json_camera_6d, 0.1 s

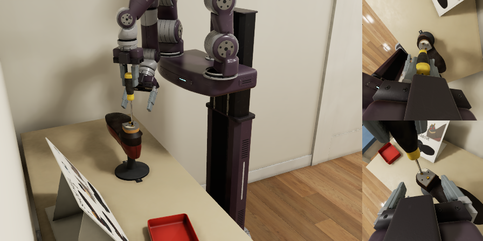R -168 -55 1424, -21 92 -33, -95 -12 29, 94. L -181 -136 1337, 1 92 40, -96 -10 26, 29. Base. Camera 795, -1 -92 -40
{"right": {"position": [-0.168, -0.055, 1.424], "rotation": [-0.229, -0.371, -0.900, -0.950, -0.116, 0.290], "gripper": 0.094}, "left": {"position": [-0.181, -0.136, 1.337], "rotation": [-0.282, 0.382, -0.880, -0.959, -0.104, 0.262], "gripper": 0.029}, "base": [0.000, 0.000, 0.000]}

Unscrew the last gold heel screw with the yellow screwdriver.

{"right": {"position": [-0.168, -0.055, 1.424], "rotation": [-0.229, -0.371, -0.900, -0.950, -0.116, 0.290], "gripper": 0.094}, "left": {"position": [-0.183, -0.135, 1.337], "rotation": [0.236, 0.384, -0.893, -0.972, 0.096, -0.216], "gripper": 0.000}, "base": [0.000, 0.000, 0.000]}
